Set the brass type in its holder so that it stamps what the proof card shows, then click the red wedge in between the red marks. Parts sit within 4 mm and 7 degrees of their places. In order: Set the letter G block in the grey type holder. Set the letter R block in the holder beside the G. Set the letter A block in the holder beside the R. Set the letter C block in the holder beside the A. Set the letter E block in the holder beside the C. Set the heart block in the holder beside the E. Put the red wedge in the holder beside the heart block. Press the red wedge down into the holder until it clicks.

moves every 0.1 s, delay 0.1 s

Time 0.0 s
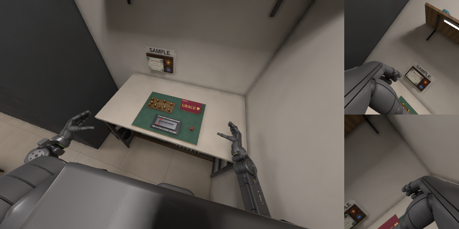C554 R570638326438510578578494563081t513490603i518589604m503590605r489590602l476588586e569623206 L402613323584513553553504415080t513510603i518411604m503411605r489410602l476412586e418615218

hold
B500502498
B499508492
R500500500 L500500500 B498516484
B497525476
B497533468
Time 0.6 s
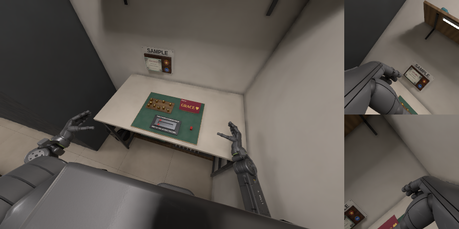C554 R569638326438509578578494563081t513490603i518589604m503590605r489590602l476588586e569623206 L401612323583514553553505415080t513510603i518411604m503411605r489410602l476412586e418615218

B497540461
B497546455
B496552449
B496557444
B496560441
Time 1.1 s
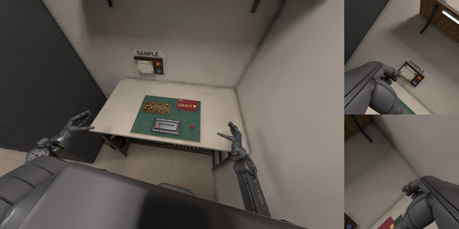C554 R570638326438509578578494563081t513490603i518589604m503590605r489590602l476588586e572623207 L402613323584513553553504415080t513510603i518411604m503411605r489410602l476412586e421615217

B496563438
B496565436
B496566435
B496565436
B496563438
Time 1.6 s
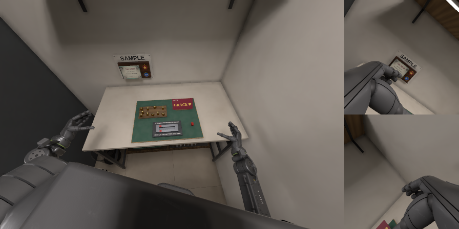C554 R570638326438510578578494563081t513490603i518589604m503590605r489590602l476588586e573623208 L402613323584513553553504415080t513510603i518411604m503411605r489410602l476412586e422615217

B496561441
B496557444
B496552448
B497547454
B497541460
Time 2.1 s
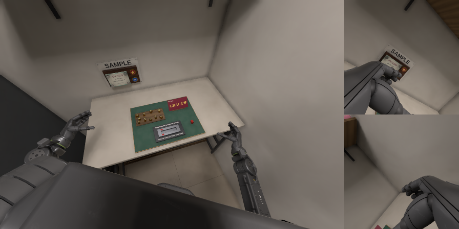C554 R570638326438510578578493563081t513490603i518589604m503590605r489590602l476588586e573623207 L402613323584513553553504415080t513510603i518411604m503411605r489410602l476412586e422615217

B497533467
B497525474
B498518482
B499510491
hold
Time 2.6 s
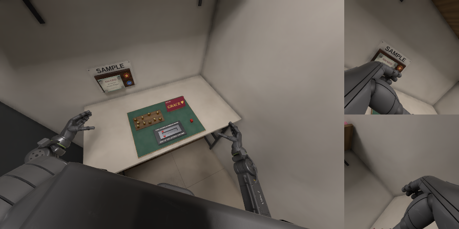C554 R570638326438510578578494563081t513490603i518589604m503590605r489590602l476588586e571623206 L403613323584513553553504415080t513510603i518411604m503411605r489410602l476412586e420615218

hold
hold
hold
hold
hold
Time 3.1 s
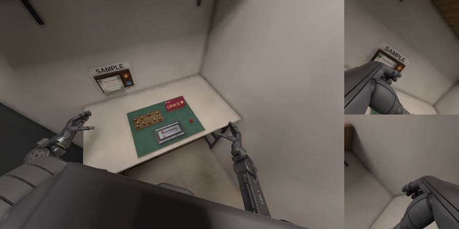C554 R570638326438510578578494563081t513490603i518589604m503590605r489590602l476588586e569623206 L402613323584513553553504415080t513510603i518411604m503411605r489410602l476412586e418615218

R500503500e500503500 L500503499e500503500
R501509499e500509500 L501509499e500509500
R501517499e500517500 L501516499e500517500
R501524499e499523500 L501523500e500523501
R500530500e495527502 L500530500e502527501
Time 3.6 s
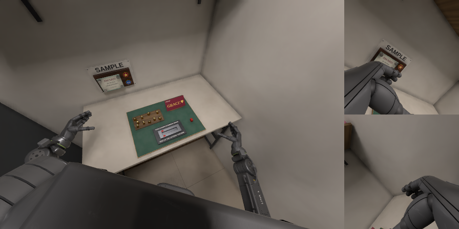C554 R570638326438510578578494563081t513490603i518589604m503590605r489590602l476588586e569622206 L402613323584513553553504415080t513510603i518411604m503411605r489410602l476412586e418614218

R500531500e495528502 L500531500e502527501
R500529500e497527501 L500529500e501527501
R501526499e500526500 L501526499e500526500
R501525499e501526500 L501525499e500526500
R501525499e501526500 L501525499e500526500
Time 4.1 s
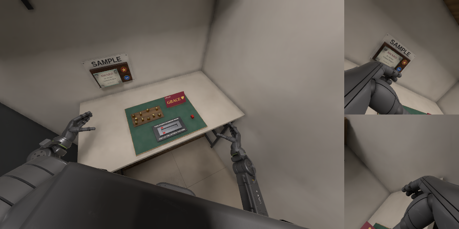C554 R570639326438510578578494563081t513490603i518589604m503590605r489590602l476588586e567623206 L402615323584513553553504415080t513510603i518411604m503411605r489410602l476412586e419614219

R500526500e501526500 L500525499e499526500
R500527500e500526500 L500526500e500526500
R500526500e500526500 L500525500e499526500
R501525499e501526499 L501524500e500526500
R501525499e500526500 L501525499e500526500
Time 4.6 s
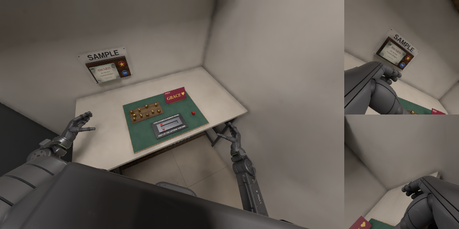C554 R570640326438510578578494563081t513490603i518589604m503590605r489590602l476588586e567623206 L402615323584513553553504415080t513510603i518411604m503411605r489410602l476412586e419614219

R501525499e501526500 L501525499e500526500
R500523500e503525499 L500522499e499525499
R500517500e507522498 L500517500e497522499
R500510500e505514498
hold
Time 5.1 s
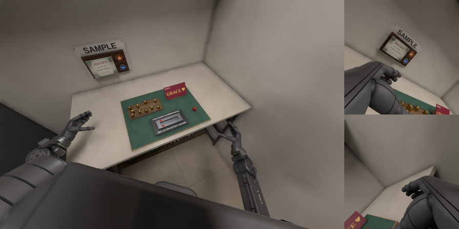C554 R570638326438510578578494563081t513490603i518589604m503590605r489590602l476588586e568622206 L402613323584513553553504415080t513510603i518411604m503411605r489410602l476412586e419614219

hold
R500500499
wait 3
Li499500500m500511500r500504501
Li497500500m500533492r500524499l501513505
Li496500500m501548473r501551481l504539502
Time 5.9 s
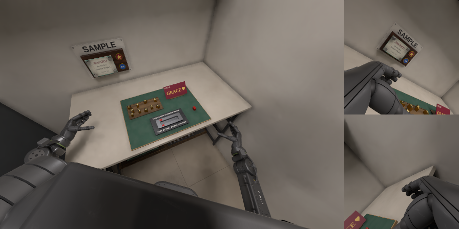C554 R570638326438510578578494563081t513490603i518589604m503590605r489590602l476588586e569623206 L402613323584513553553504415080t513510603i518411604m503413605r489411602l476412586e418615218

Li496500500m502540461r502550460l506553481
Lm502520466r503530457l505540461
Lr502507471l503517465
hold
Lr500499497l500498495
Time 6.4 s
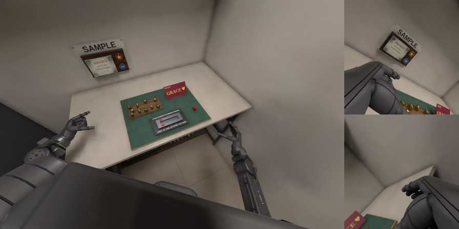C554 R570638326438510578578494563081t513490603i518589604m503590605r489590602l476588586e569623206 L402613323584513553553504415060t513511603i513412604m505463564r492467559l482468557e418615218

L501500500r500500499l500499497
L508503507501503503500l500500498
L522506522503509509500
L540510540506517517500
L559513556510524527500
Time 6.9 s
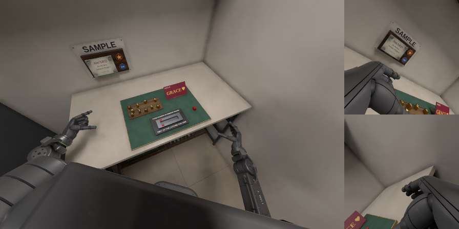C554 R570638326438510578578494563081t513490603i518589604m503590605r489590602l476588586e569623206 L405614326585515550550507414060t513511603i513412604m505463563r492466556l482467551e418616221

L573514566514531537500
L580514569518537547500
L576513566522540555500
L561514560526541562500e473474590
L537513553528540565500e473463584
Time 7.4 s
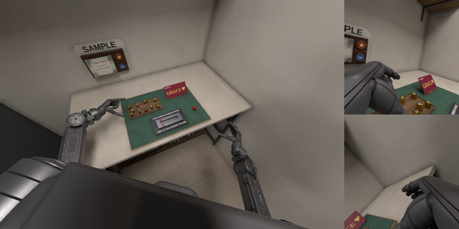C554 R570638326438510578578494563081t513490603i518589604m503590605r489590602l476588586e569623205 L434621352581556518493539408060t513511603i513412604m505463563r492466556l482467550e410617251

L509511546527538565500e474455573
L484506540523533562500e477452560
L467501533519527555500e480454545
L462497526514521544500e484461531
L467496517509514531500e489471520
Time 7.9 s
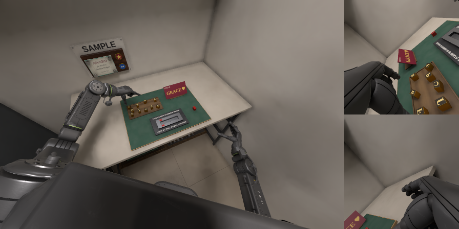C554 R570638326438510578578494563081t513490603i518589604m503590605r489590602l476588586e569623205 L437627372513597519417522448060t513511603i513412604m505463563r492466556l482467550e399599281

L479496509505507518500
hold
hold
hold
hold
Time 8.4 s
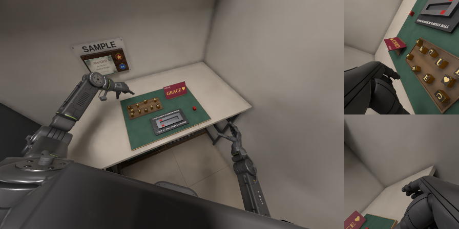C554 R570638326438510578578494563081t513490603i518589604m503590605r489590602l476588586e569623205 L427627377488596527408500460060t513511603i513412604m505463563r492466556l482467550e396592286

hold
hold
L502498498
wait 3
L500501498t500497501i500503501
L500502498t500492501i500508501
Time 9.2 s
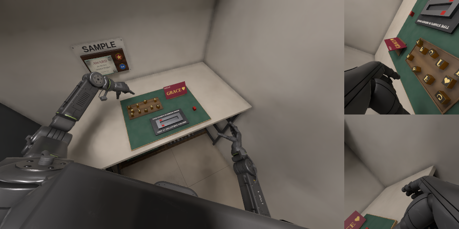C554 R570638326438510578578494563081t513490603i518589604m503590605r489590602l476588586e569623205 L427626377488596527408500460060t513511603i513413604m505463563r492466556l482467550e396592286

L500505497500501500500t500489501i500512501
L501507496499501500500t500488500i500510500
L501510495t500489500
L500513494t500488500i500506499
L500514494t500486500i500510500
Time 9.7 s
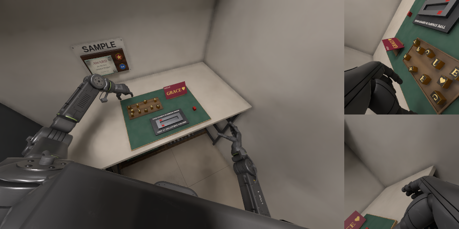C554 R570638326438510578578494563081t513490603i518589604m503590605r489590602l476588586e569623205 L427630376489596526408500461037t513495604i513426606m505463563r492466556l482467550e396593285

L500515494499500500500i500511500
L500515494t500496500i500504500m500500499
L500516494499501500500t501480495i502520495m500500498r500500498l500500498
L500515494t500499500i500503500m499500500r499500500l501500500
L500514494499501499500t501491498i501512498m499500500r500500499l500500499
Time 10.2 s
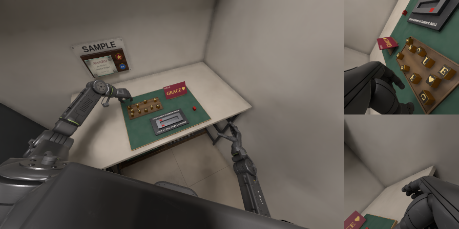C554 R570638326438510578578494563081t513490603i518589604m503590605r489590602l476588586e569623205 L427637374489596525408500461009t513476603i514445604m505463562r492466555l482467550e397595283

L500512494t500508502i499493502m500500501r500500501l500500501
L501510495t499505501
L501507496t499506501i499493501
L501505497
hold
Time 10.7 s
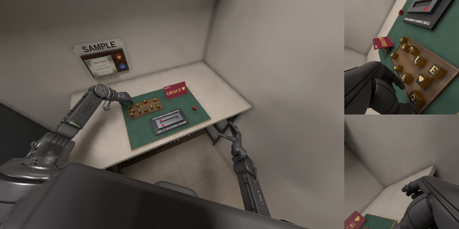C554 R570638326438510578578494563081t513490603i518589604m503590605r489590602l476588586e569623205 L427642372490597524408500462017t513481604i513440605m505463562r492466556l482467550e397597282

L500501499
hold
hold
hold
L500501499500499500500
L500505499
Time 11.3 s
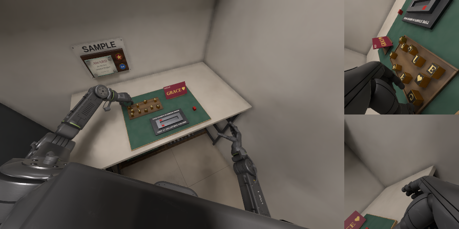C554 R570638326438510578578494563081t513490603i518589604m503590605r489590602l476588586e569623205 L427642372490597524408500462017t513482604i513440605m505463562r492466556l482467550e397597282

L500509499
L500510499
L500509499
L500507499
L501504499
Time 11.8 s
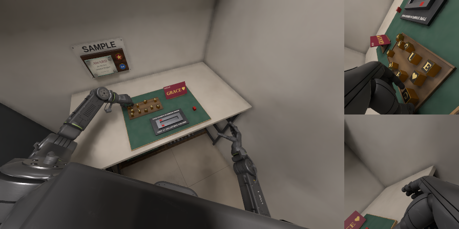C554 R570638326438510578578494563081t513490603i518589604m503590605r489590602l476588586e569623205 L426646372490597524408500461017t513482604i513440605m505463562r492466556l482467550e398598282

hold
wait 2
Lt500497500i500503500
Lt500495500i500505500
Lt500495500i500505500
Lt500496500i500505500
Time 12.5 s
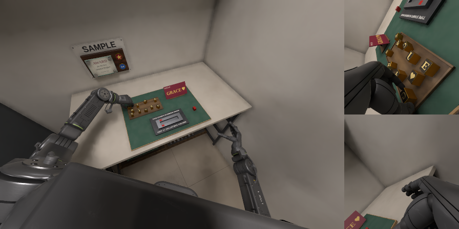C554 R570638326438510578578494563081t513490603i518589604m503590605r489590602l476588586e569623205 L427647372490597524408500461014t513479604i513442605m505463562r492466556l482467550e399599282

Lt500496500i500505500
Lt500500499i500502500
Lt501495499i501506498m500500499r500500499l501500499
Lt501491497i502510496m500500497r500500497l501500498
L500498499t501489498
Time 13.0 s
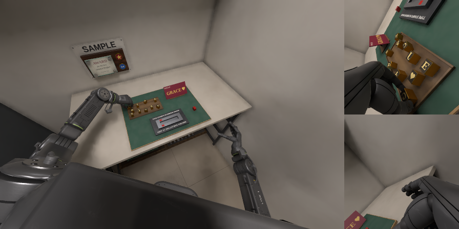C554 R570638326438510578578494563081t513490603i518589604m503590605r489590602l476588586e569623205 L427647372490597524408500461010t513477604i513446605m505463562r492466555l482467550e399598282

L501493499500499500500t501489497m500500497l501500498
L502487498m500500497r500500498l501500498
L507479497500496500500i501509498r500500498
L513475495500492500500m500500497r500500498l500500498
L524476493500486500500
